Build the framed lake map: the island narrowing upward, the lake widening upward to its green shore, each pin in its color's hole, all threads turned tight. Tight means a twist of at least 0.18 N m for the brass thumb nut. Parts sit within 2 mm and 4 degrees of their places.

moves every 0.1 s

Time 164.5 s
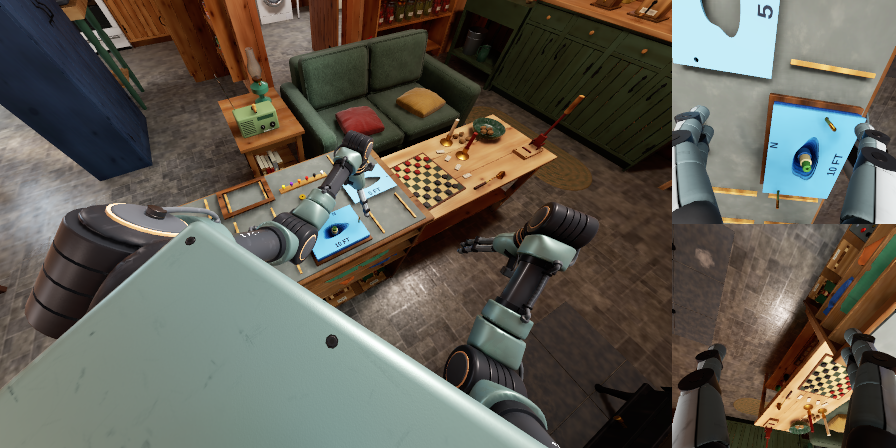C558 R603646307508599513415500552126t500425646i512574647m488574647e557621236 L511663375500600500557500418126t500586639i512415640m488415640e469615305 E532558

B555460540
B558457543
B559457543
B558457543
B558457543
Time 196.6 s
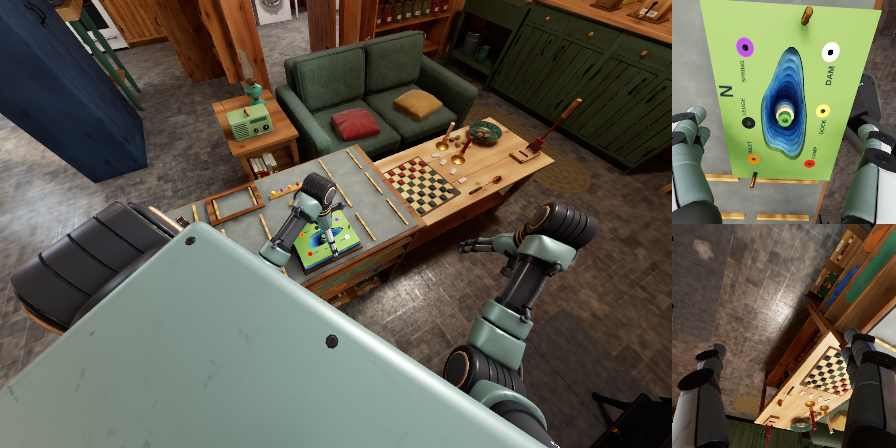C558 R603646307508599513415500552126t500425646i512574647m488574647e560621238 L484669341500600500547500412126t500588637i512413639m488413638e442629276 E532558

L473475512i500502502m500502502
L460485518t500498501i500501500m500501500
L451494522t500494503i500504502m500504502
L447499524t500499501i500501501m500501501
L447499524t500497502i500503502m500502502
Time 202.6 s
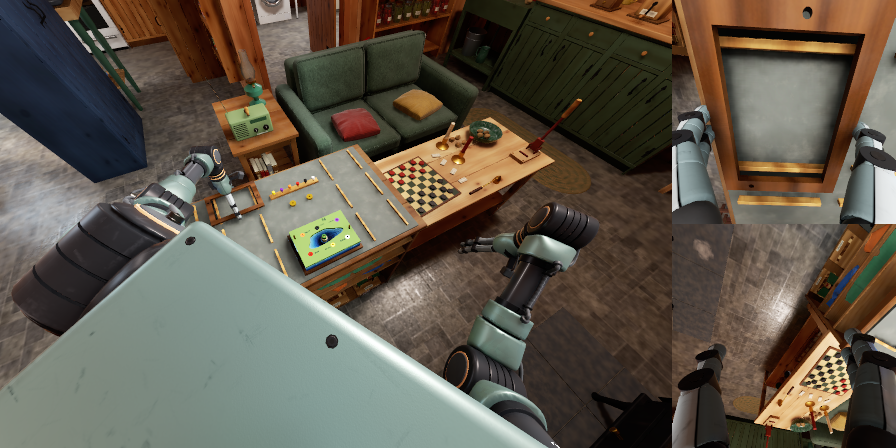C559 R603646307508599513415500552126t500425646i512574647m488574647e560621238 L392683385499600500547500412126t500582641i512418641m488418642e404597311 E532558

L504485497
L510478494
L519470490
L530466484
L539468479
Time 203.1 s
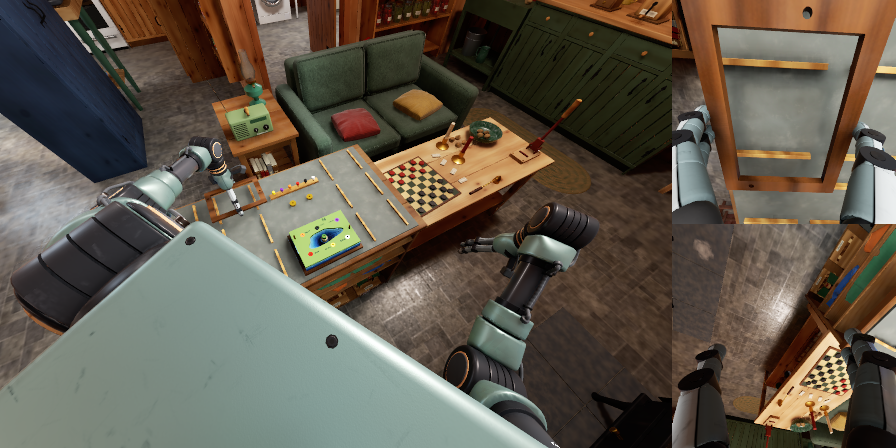C559 R603646307508599513415500552126t500425646i512574647m488574647e561621237 L399672381499600500547500412126t500582641i512418641m488418642e394591305 E532558

L547477475
L552486474
L553494474
L553497474
L553498473
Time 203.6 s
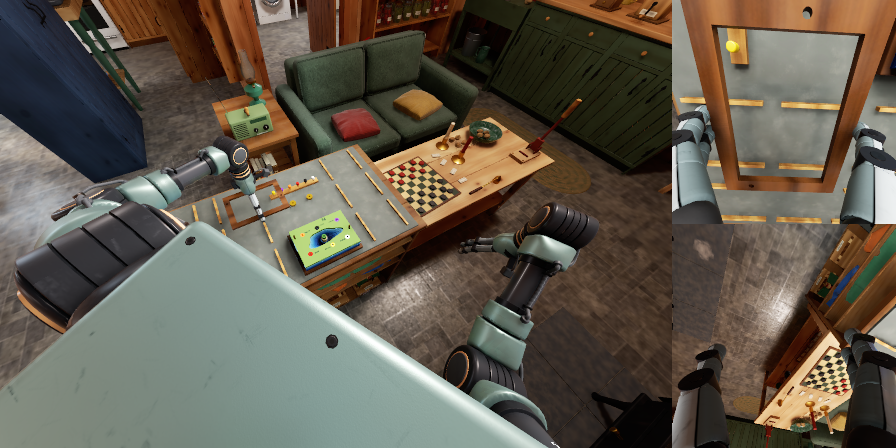C559 R603646307508599513415500552126t500425646i512574647m488574647e560621238 L425666369499600500547500412126t500582641i512418641m488418642e389589300 E532558

L553497474
L553498474
L553498474
L554498473
L553498473
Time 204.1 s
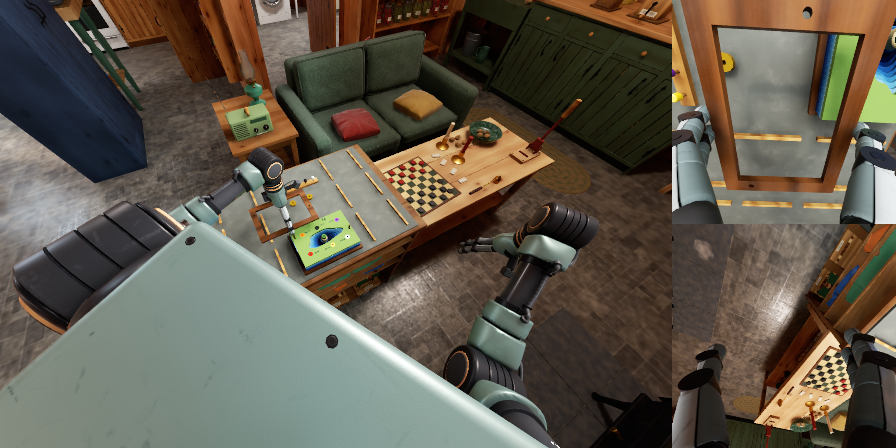C558 R603646307508599513415500552126t500425646i512574647m488574647e560621238 L452665356499600500547500412126t500582641i512418641m488418642e403609294 E532558

L552498474
L553498474
L550498475
L545498477
L537499481
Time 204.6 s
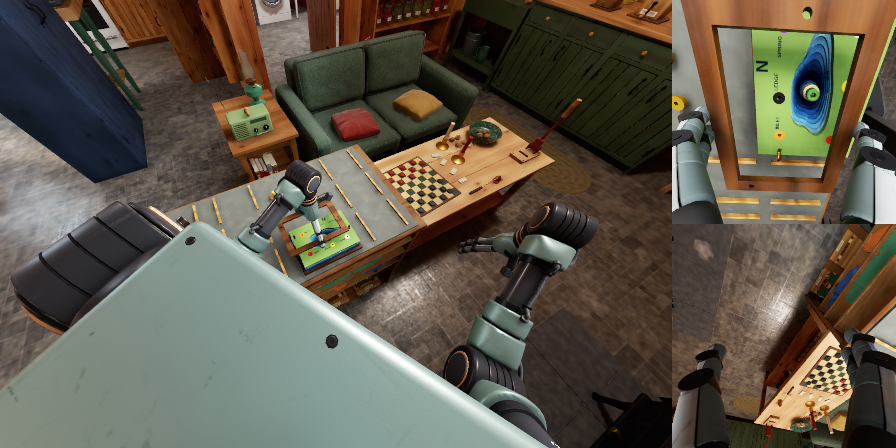C558 R603646307508599513415500552126t500425646i512574647m488574647e560621238 L477665345500600500547500412126t500582641i512418641m488418642e431626283 E532558

L527501486
L516505491
L507506496
hold
L500500499
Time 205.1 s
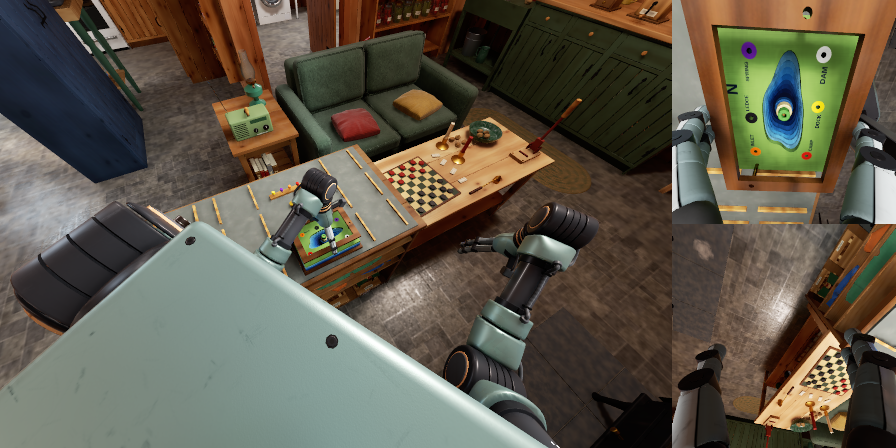C558 R603646307508599513415500552126t500425646i512574647m488574647e560621238 L485667341499600500547500412126t500582641i512418641m488418642e443629277 E532558

hold
hold
hold
hold
hold
L499500500
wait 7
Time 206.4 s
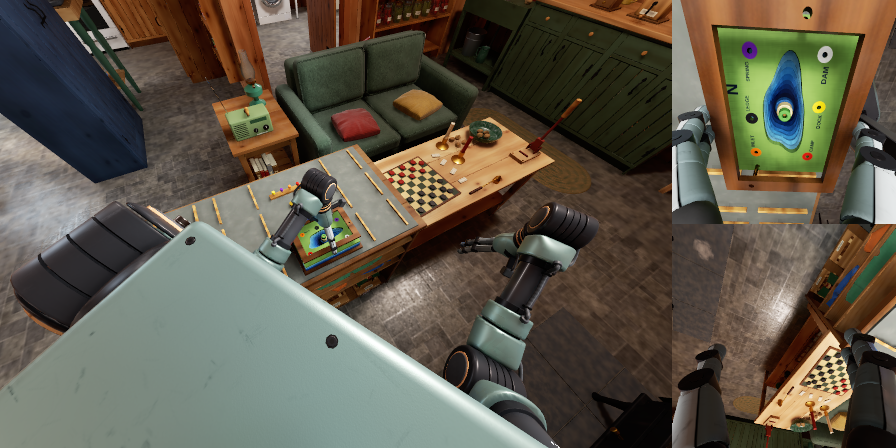C558 R603646307508599513415500552126t500425646i512574647m488574647e560621238 L485667341500600500547500412126t500582641i512418641m488418642e442629277 E532558

L500501498
L500502498
L500504498
L500504499
L499504499
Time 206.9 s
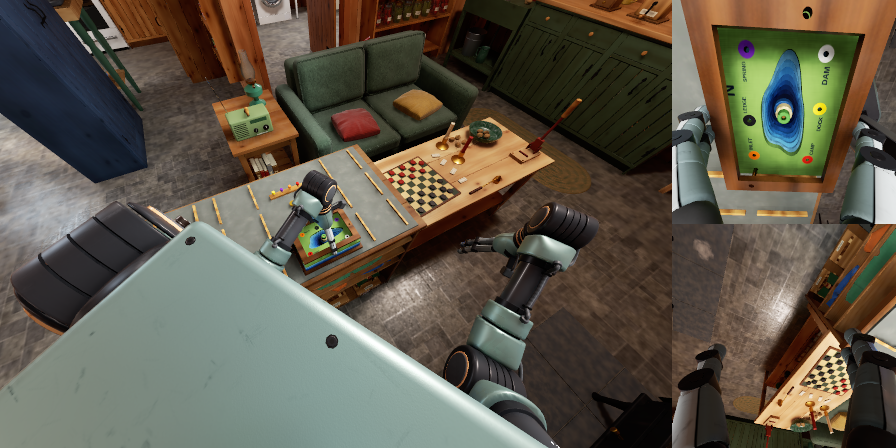C558 R603646307508599513415500552126t500425646i512574647m488574647e560621238 L485669341500600500547500412126t500582641i512418641m488418642e442629277 E532558

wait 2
L500499499
hold
L500500499
L500504499
L500509499
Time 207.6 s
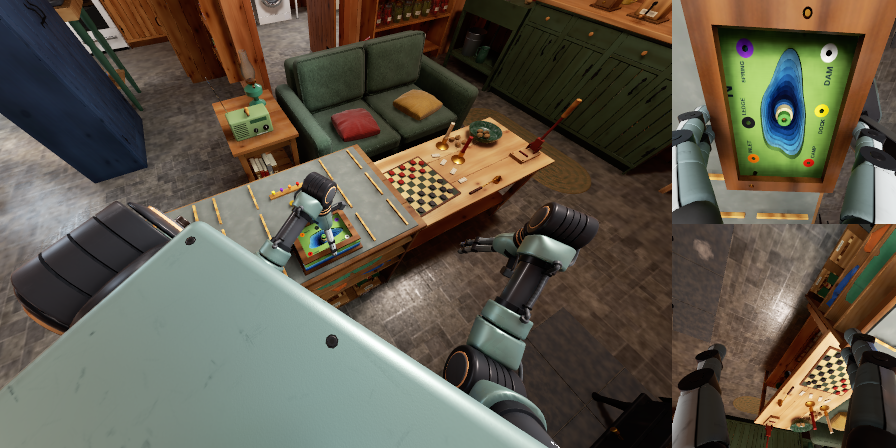C558 R603646307508599513415500552126t500425646i512574647m488574647e560621238 L485671341500600500547500412126t500582641i512418641m488418642e442629276 E532558

L500509499
L500506499t500493504i500505503m500505503
Lt500498501i500502501m500502501
L500500499t500501499i500499499m500499499
Lt500502498i500498498m500498498
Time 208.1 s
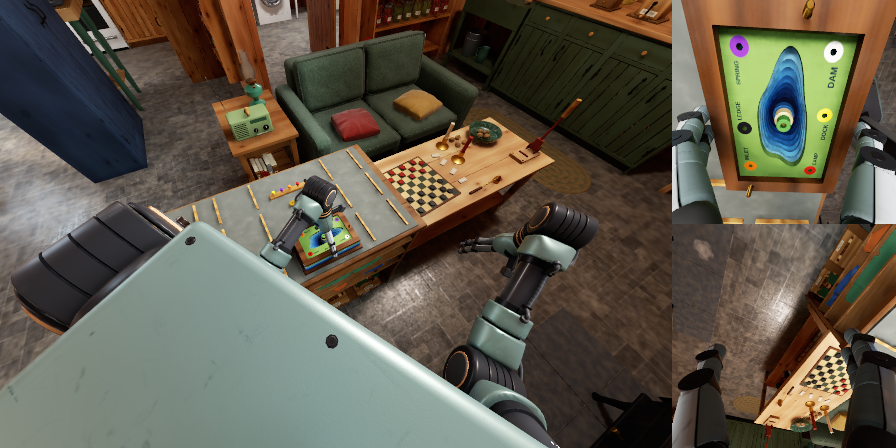C558 R603646307508599513415500552126t500425646i512574647m488574647e560621238 L485673341500600500547500412126t500584640i512417641m488417641e443629275 E532558

Lt500503497i500497497m500497497
Lt500504497i500496497m500496497
Li500497498m500497498
Lt500503499
Lt500502499i500498499m500498499
hold
Lt500501499
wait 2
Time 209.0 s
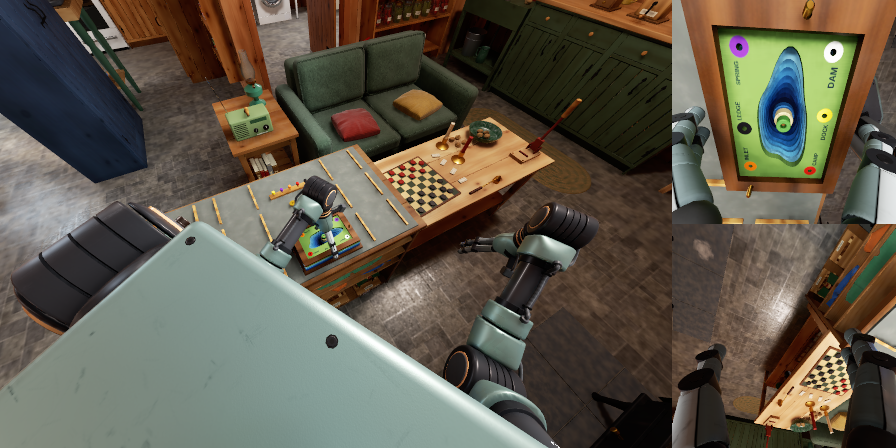C558 R603646307508599513415500552126t500425646i512574647m488574647e560621238 L485673341500600500547500412126t500589636i512412637m488412637e443629275 E532558

L499492499
L499485499
L500482499
L500484499
L500490499
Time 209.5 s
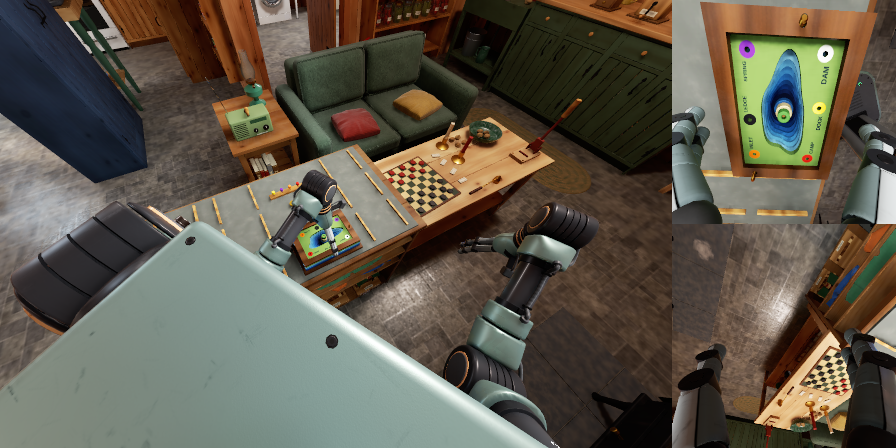C558 R603646307508599513415500552126t500425646i512574647m488574647e560621238 L485667341500600500547500412126t500589636i512412637m488412637e442629277 E532558

hold
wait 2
Lt500499501i500500501m500500501
Lt500496503i500504503m500504503
Lt500491506i500509506m500509506
Lt500488508i500513508m500513508
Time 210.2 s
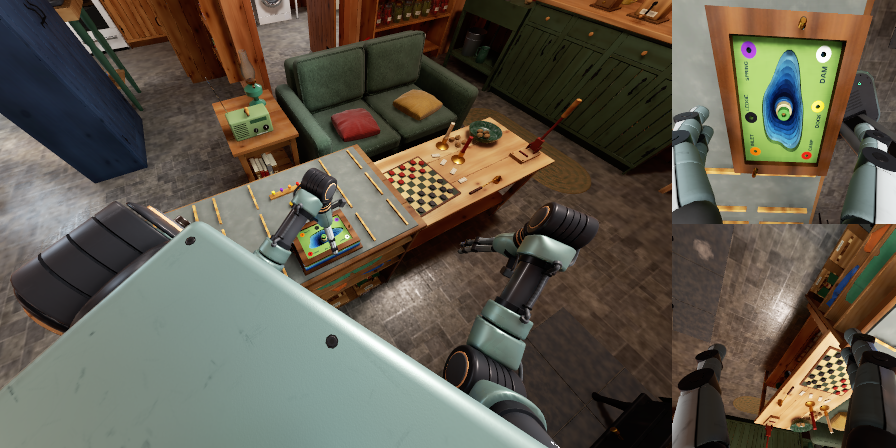C558 R603646307508599513415500552126t500425646i512574647m488574647e560621238 L485667341500600500547500412126t500584640i512416641m488417641e442629277 E532558

Lt500489507i500511507m500511507
hold
Li500504502m500504502
hold
hold
L492499509t500492500i500509500m500509500
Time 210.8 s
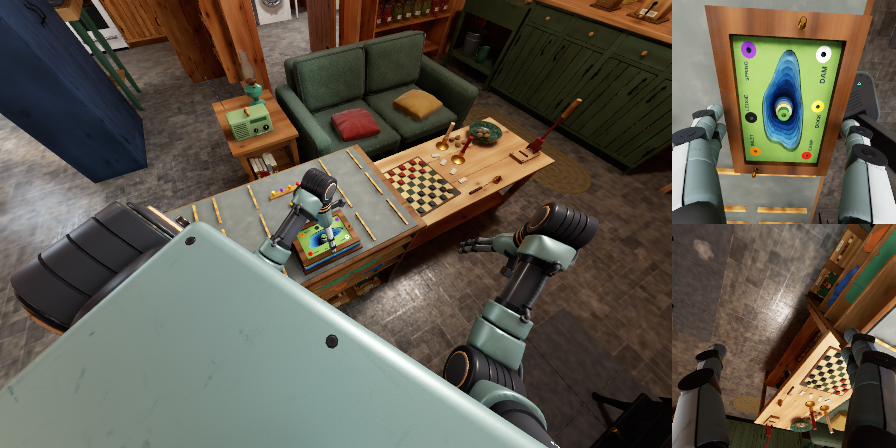C558 R603646307508599513415500552126t500425646i512574647m488574647e560621238 L485667341500600500547500412126t500575646i512426647m488426647e442629277 E532558

L483500521500499500500t500488500i500512500m500512500
L474500533500494500500i500511500m500511500
L468500541500488500500t500492499i500511499m500510499
L466500543501481500500t500493500i500511500m500511500
L465500545501476500500t500494500i500511500m500511500
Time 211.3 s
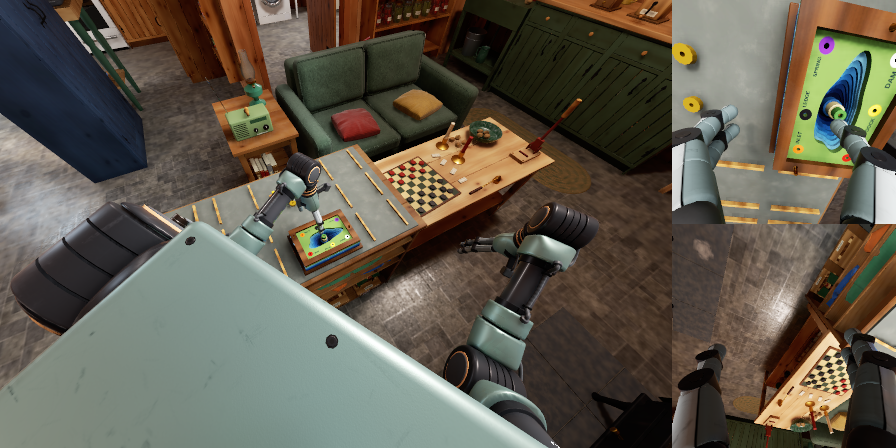C559 R603646307508599513415500552126t500425646i512574647m488574647e560621238 L472667357499600499560500420100t500560646i512444647m488443647e429623292 E532558

L466502544501473499500t500494500i500512500m500512500
L467506543501473500500t500493500i500512500m500511500
L469512539500472500500t500493500i500512500m500511500
L473516535500473500500t500492500i500512500m500512500
L479516527501478500500t500491500i500512500m500512500
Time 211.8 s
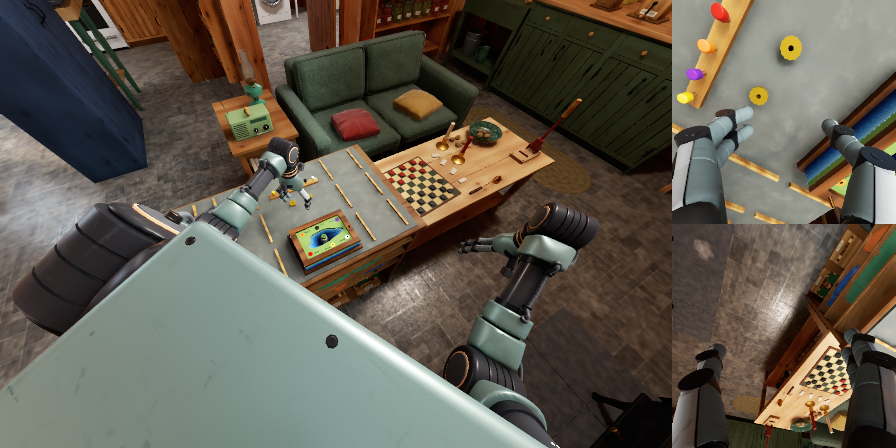C559 R603646307508599513415500552126t500425646i512574647m488574647e560621238 L456672379500600499590499457074t500551646i512460647m488459647e425614306 E532558

L484515520501484501500t500491500i500512500m500512500
L490513511501492501500t500491500i500511500m500512500
L496512504501497500500t500491500i500505500m500505500
Lt500489500i500505500m500505500
L501501499t500488500
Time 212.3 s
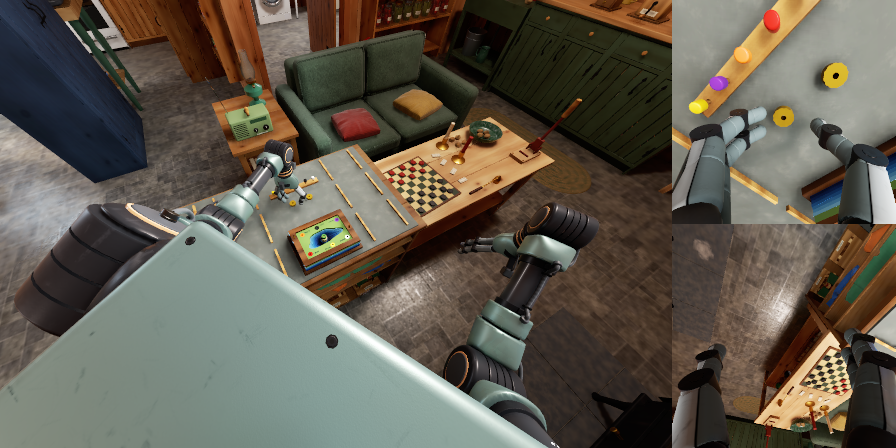C559 R603646307508599513415500552126t500425646i512574647m488574647e560621238 L451679385500600500596500471047t500537646i512473647m488472647e427612309 E532558

L500499499t500498500i500502500
Lt500496499i500504499m500505499
Lt500495500i500501500m500501500
Lt500495499i500502499m500502499
Lt500493498i500503499m500503499
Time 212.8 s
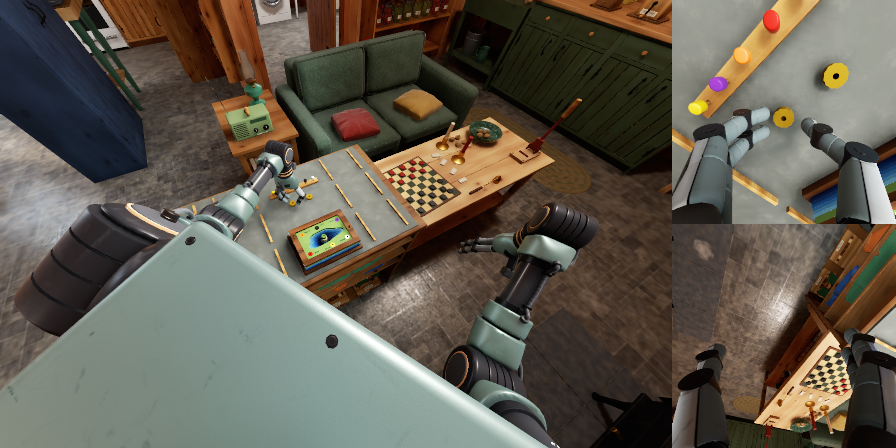C559 R603646307508599513415500552126t500425646i512574647m488574647e560621238 L451679385500600500596500471033t500527645i512477646m488477646e427612309 E532558

Lt500498500i500499500m500499500
hold
hold
hold
L501498498
hold
hold
L500498499
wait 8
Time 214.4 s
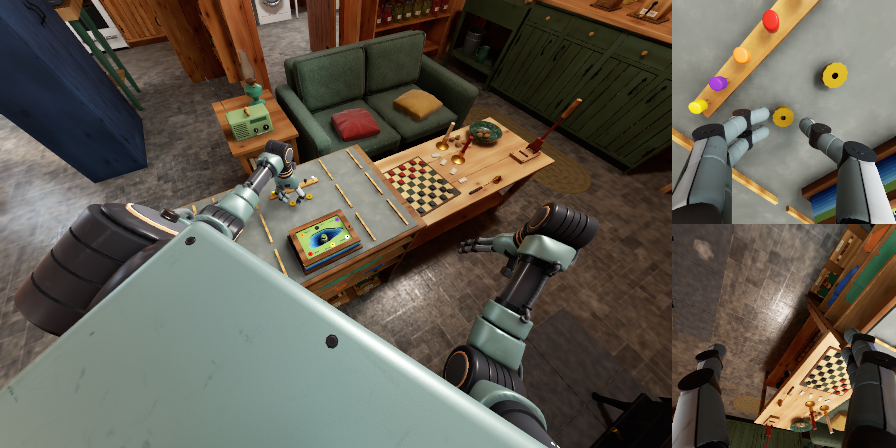C559 R603646307508599513415500552126t500425646i512574647m488574647e560621238 L451679385500600500596500471033t500526646i512476646m488476646e427612309 E532558

L500502498
L500505498
L500508498
L500508499
L500507499
